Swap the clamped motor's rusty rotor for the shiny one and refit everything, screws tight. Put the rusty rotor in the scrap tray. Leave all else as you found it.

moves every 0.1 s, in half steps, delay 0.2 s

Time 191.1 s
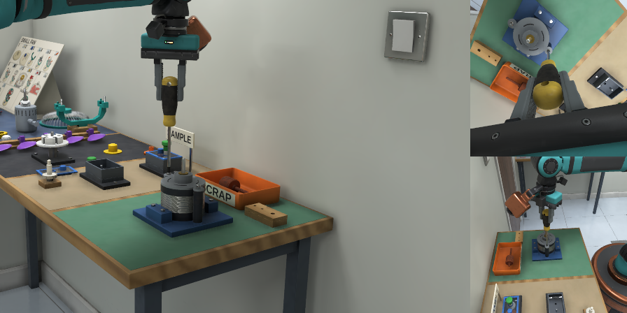C515 R472546552500600500403500523031

R498502499500644500500
R498502499500642500500
R497502498500642500500
R497502498501642498500
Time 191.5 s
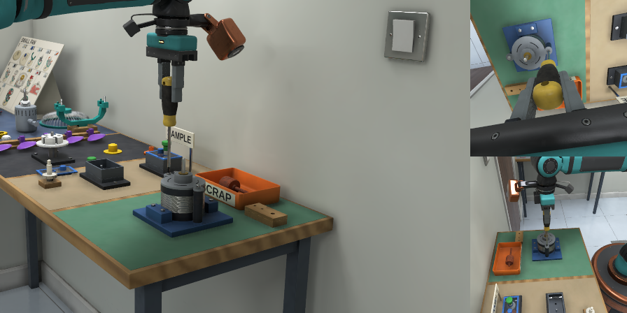C515 R472546552500600500450500587031

R497502498501642498500
R497502498500640500500
R497502498500640500500
R497502498500642500500
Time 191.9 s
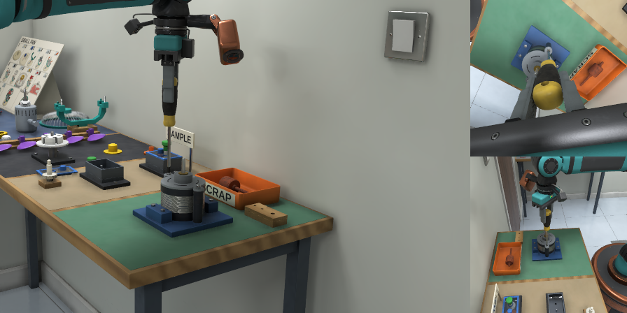C515 R472546552500600500528500596031

R495502497500642500500
R495502497500642500500
R497502498500616500500
R496502499500574500500
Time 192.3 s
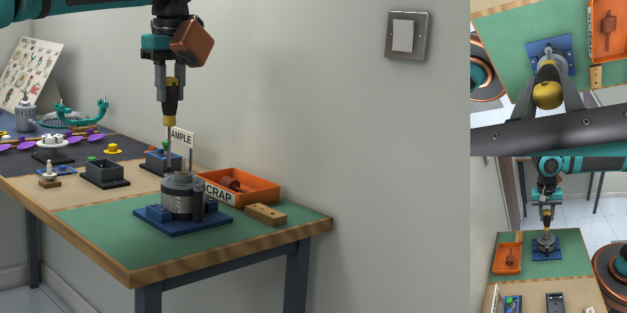C515 R472546551500600500589500546031

hold
hold
hold
hold
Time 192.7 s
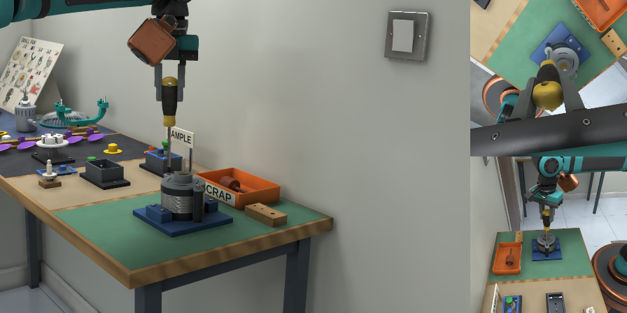C515 R471546551500600500600500505031

R498498499500494500500
R498494499500482500500
R498492499500444500500
R498492499498406499500
R498496499499374497500
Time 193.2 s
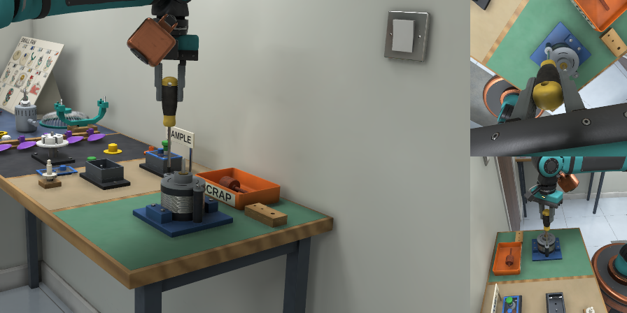C515 R472546551500600500599500510031

R499500502499360497500
R499500502501356498500
R499498502500354500500
R498498503500354500500
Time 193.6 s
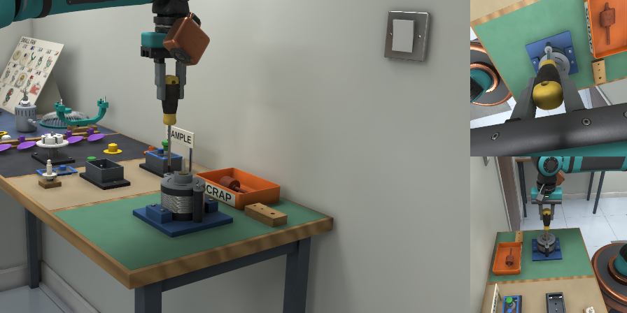C515 R472545551500600500570500571031

R496500502500354500500
R496500502500354500500
R494500501500354500500
R496498502500354500500
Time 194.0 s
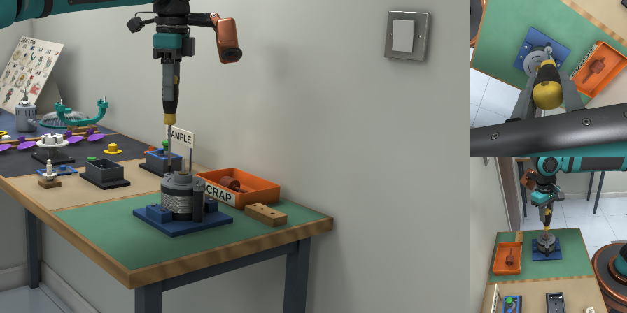C515 R472545552500600500494500600031

R494498501500354500500
R494498501500354500500
R493500500500354500500
R493500500500352500500
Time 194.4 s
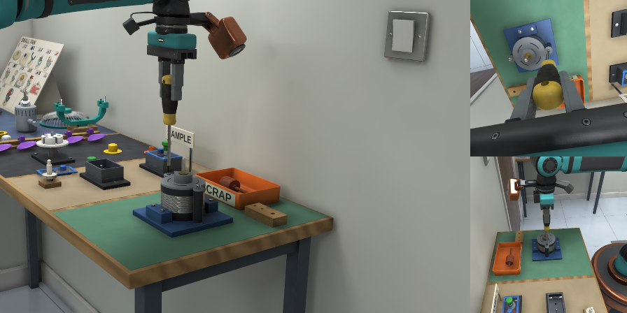C515 R472545552500600499422501563031

R494500498500352500500
R494498498500354500500
R494498498500354500500
R494498498499354502500
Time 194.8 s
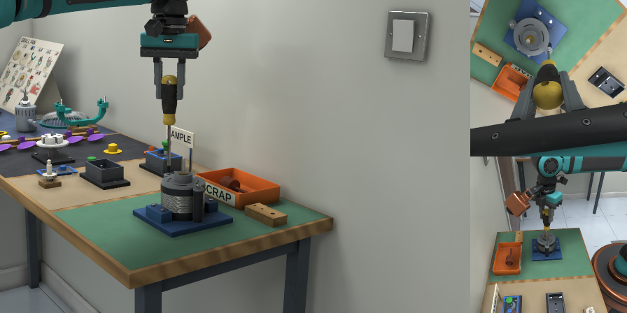C515 R471545552501600500401501484031

R497500498499354502500
R497500498499354502500
R498504496500356500500
R495506497498360499500
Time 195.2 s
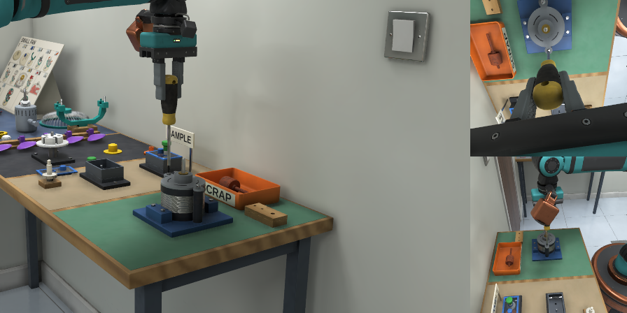C515 R471545552501600500446501416031

R495506497498424499500
R496504499498512499500
R497502501500594500500
R499502502500632500500
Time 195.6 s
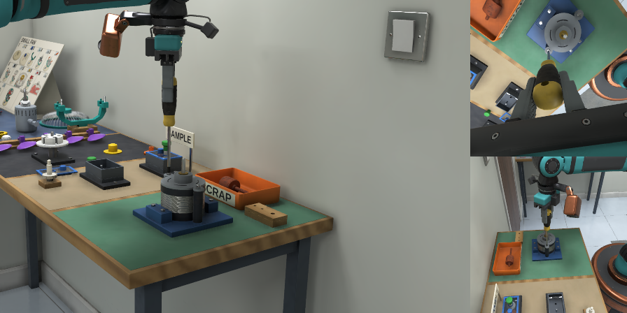C515 R471546552501600500509500400031

R499502502500644500500
R499502502500646500500
R499502502500648500500
R499502502501648498500
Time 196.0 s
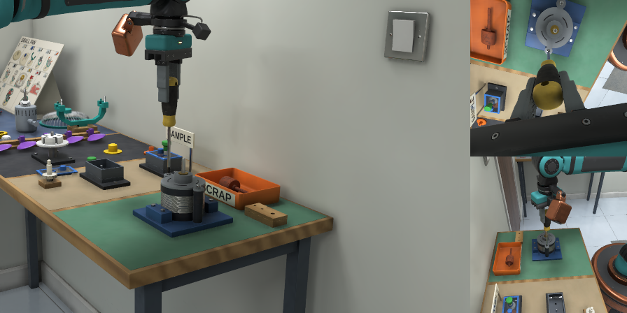C515 R471546552500600500442500418031

R498502499501648498500
R498502499501648498500
R498502499501646498500
R500502500500646500500
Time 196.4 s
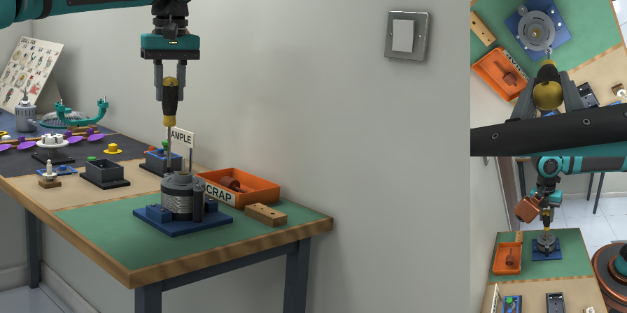C515 R471546552500600500401500488031

R500502500500646500500
R499502497500648500500
R498502496501648498500
R498502496501648498500
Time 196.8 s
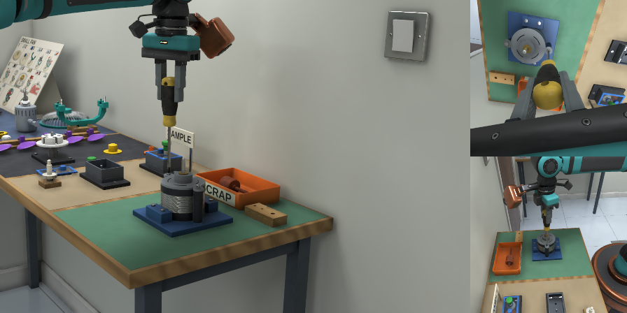C515 R472546552500600500424500565031

R497502498500650500500
R497502498500648500500
R497502498500618500500
R497502498500572500500
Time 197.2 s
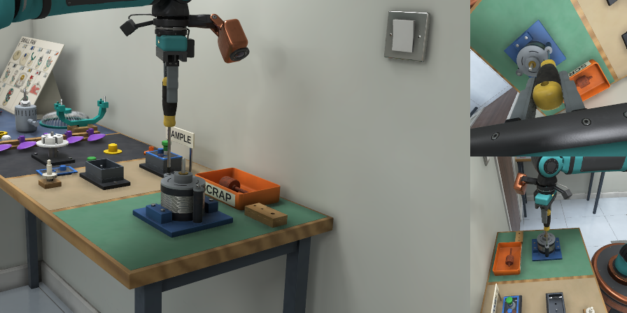C515 R472546552501600500496500600031

hold
R498502499500514500500
hold
hold
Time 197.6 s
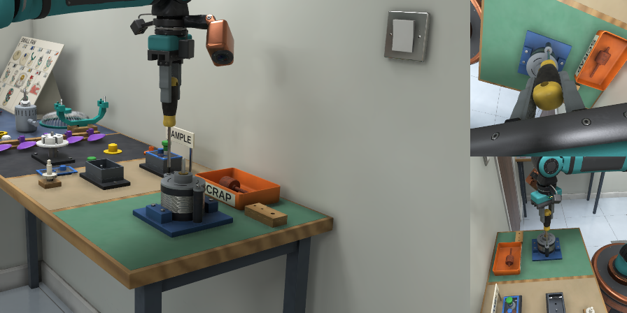C515 R472546552501600500534500594032

hold
R497502501500528500500
R498502499500548500500
R497502498500566500500
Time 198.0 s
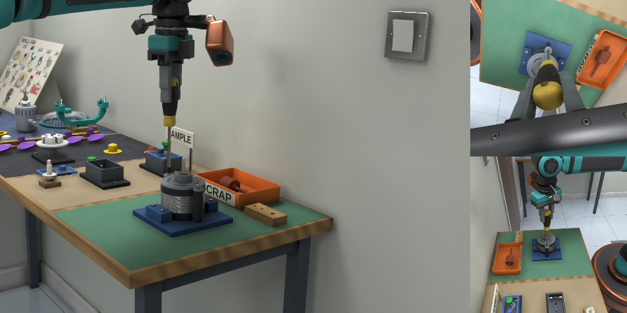C515 R472546552501600500537500593032

R497502498500568500500
R497502498500552500500
R496502499500532500490
R497502501500516500490
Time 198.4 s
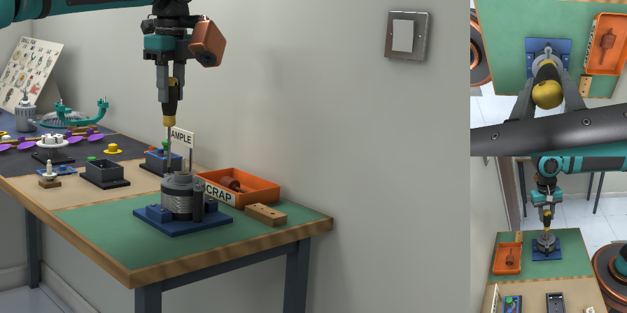C515 R472546551500600500565500576034

R497502501500508500490
hold
hold
hold
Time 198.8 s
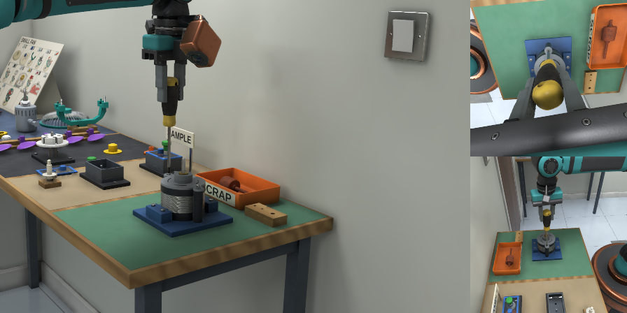C515 R472546552500600500568500573033

R497502498
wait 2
R498484499
R498464499500500500500
R501444496500482500500
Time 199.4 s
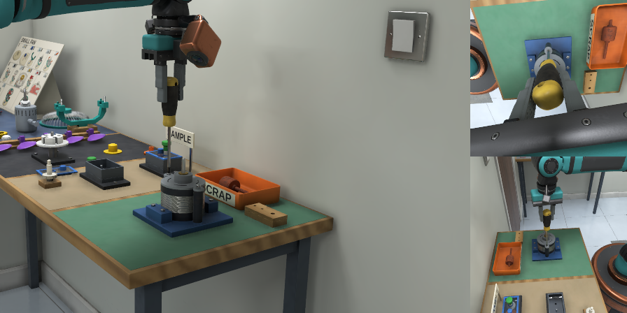C515 R472546552500600500568500573033

R502428487501456498500
R507442483501418498500
R515468481498388499500
R517476478500370500500
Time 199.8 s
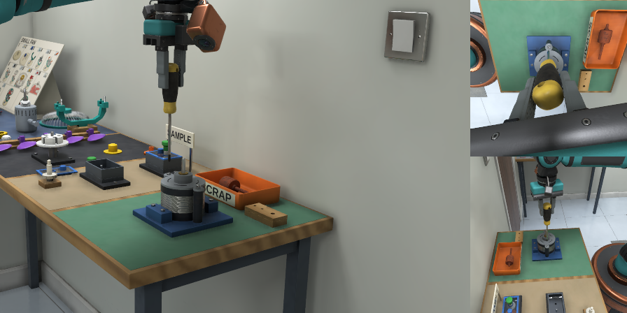C515 R473537550500600500552500585033

R517478475500362500500
R515478474500360500500
R515480474500360500500
R516484472501360498500
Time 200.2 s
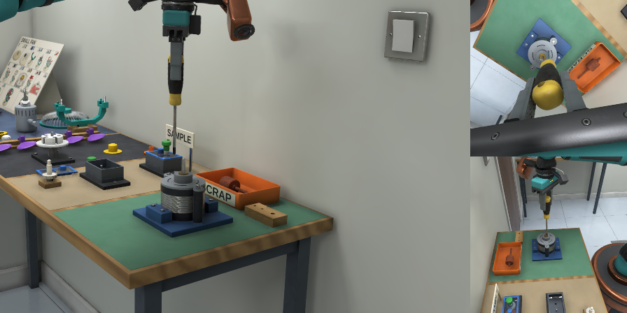C515 R476534546500600500479500598033

R516488472501360498500
R516492472501360498500
R517496475500360500500
R517502475499360502500
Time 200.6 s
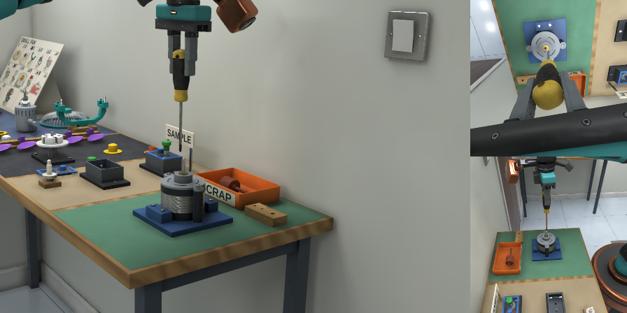C515 R479531542501600500415501553033

R517506475499360502500
R515512474500362500500
R515514474500364500500
R515516474500366500500
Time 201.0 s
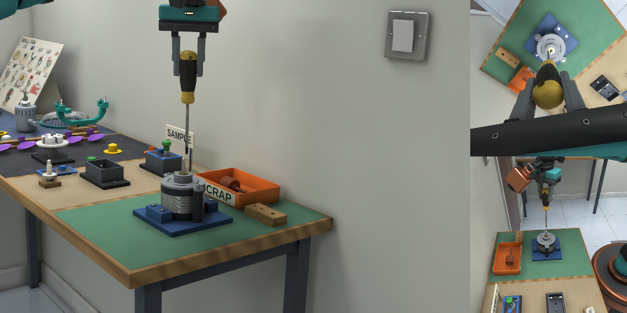C515 R482532538500600500403500477033

R515516474500366500500
R517518475500366500500
R516518477498370499500
R513516480498386499500
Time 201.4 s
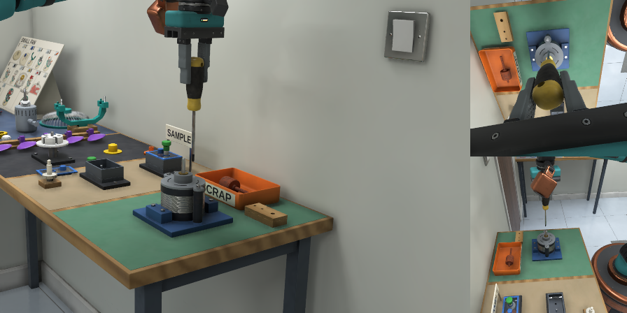C515 R485535534500600501446501416033

R508512484498408499500
R505508489499442502500
hold
hold
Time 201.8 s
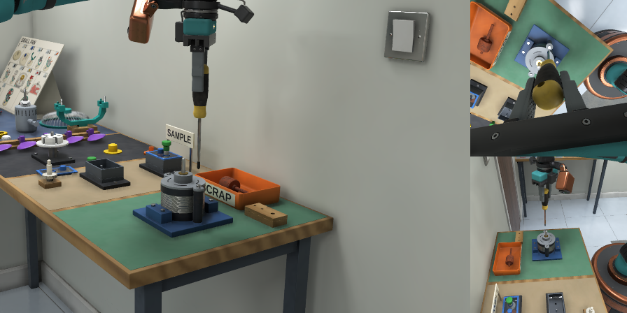C515 R488538531500600500501500400033

R496498499498498499500
R496498499
hold
hold
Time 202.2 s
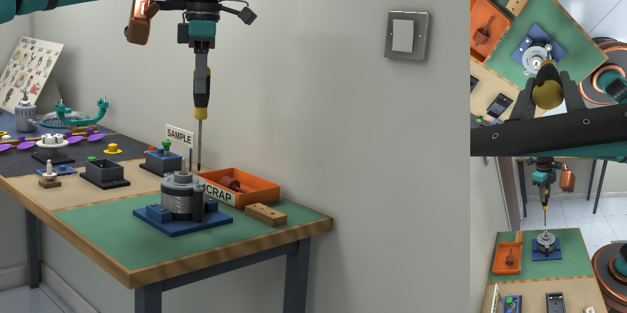C515 R488538531500600500505500400033

R497510498
R497524498501498498500
R495536497
R496540499
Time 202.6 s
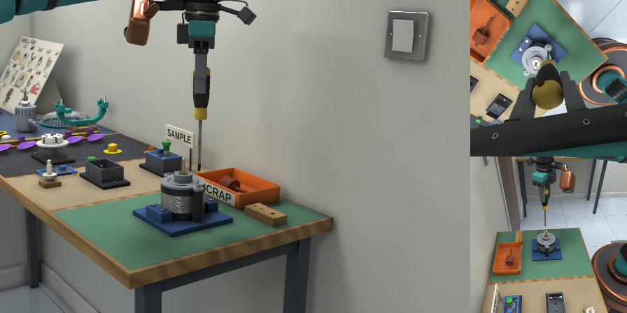C515 R488539531500600500505500400033

R496534499500528500500
R496524502500572500500
R497512501500612500500
R499506502502632501500
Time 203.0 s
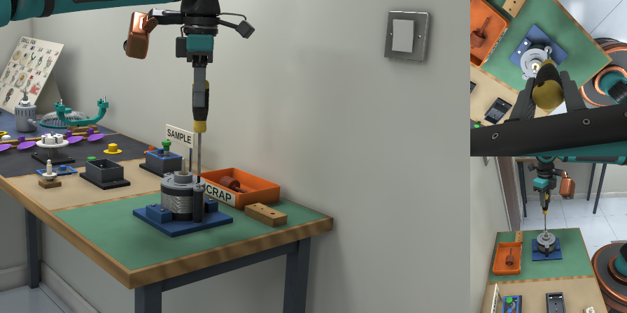C515 R488545531500600500492500400033

R499504502500640500500
R499504502500642500500
R499504502500642500500
R500504500500642500500
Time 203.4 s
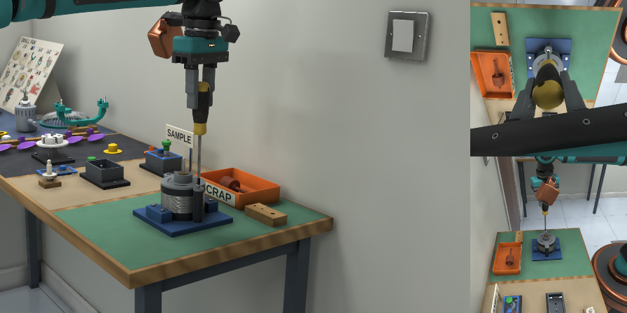C515 R488545531500600500425500434033

R500504500500642500500
R500502500501642498500
R498502499499640497500
R498502499501640498500
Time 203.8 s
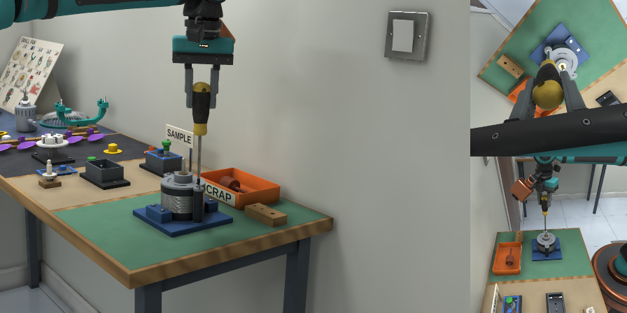C515 R488546531499600500400499509033

R499502497500640500500
R499502497500642500500
R498502499498642499500
R497502498498642499500
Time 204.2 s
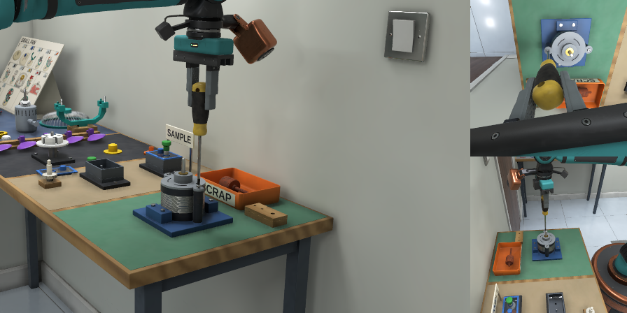C515 R489546531500600501437499578033

R497502498498640499500
R498502496500640500500
R497502498500642500500
R495502497500642500500
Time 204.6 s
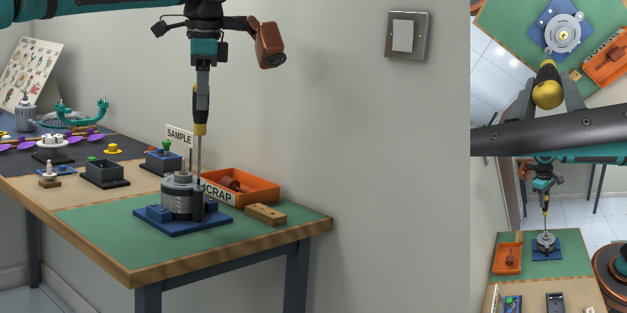C515 R489546531500600501513499599033

R494502498498642499500
R494502498498640499500
R494502498500640500500
R496502499500642500500
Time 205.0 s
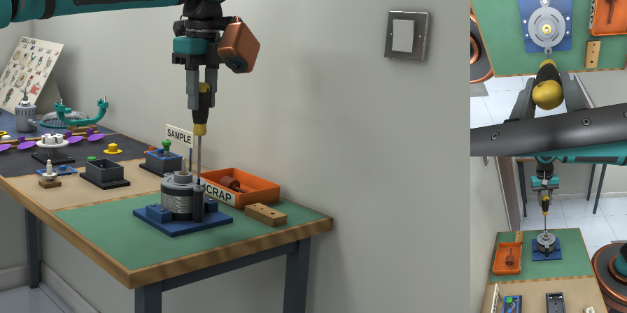C515 R488546530501600501581499559033

R496502499500622500500
R496502499499580502500
hold
R497502498500510500500
